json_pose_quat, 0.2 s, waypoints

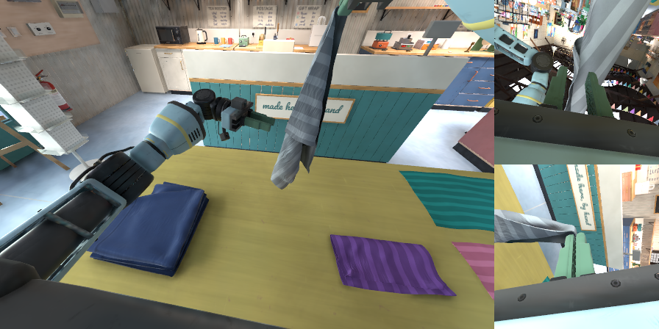R 581 -97 1376, 85 0 -52, 52 0 85, 2. L 591 15 1135, -29 -95 -8, 96 -29 -2, 26. Base. Head 9 43. Camera 172 12 1366, 72 11 -68, 15 -99 0
{"right": {"position": [0.581, -0.097, 1.376], "rotation": [0.344, 0.617, 0.618, 0.345], "gripper": 0.002}, "left": {"position": [0.591, 0.015, 1.135], "rotation": [0.398, 0.589, 0.442, -0.547], "gripper": 0.026}, "base": [0.000, 0.000, 0.000], "head": [0.149, 0.749]}

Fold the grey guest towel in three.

{"right": {"position": [0.581, -0.098, 1.377], "rotation": [0.344, 0.617, 0.618, 0.346], "gripper": 0.000}, "left": {"position": [0.595, 0.003, 1.134], "rotation": [0.370, 0.610, 0.415, -0.564]}, "head": [0.156, 0.746]}
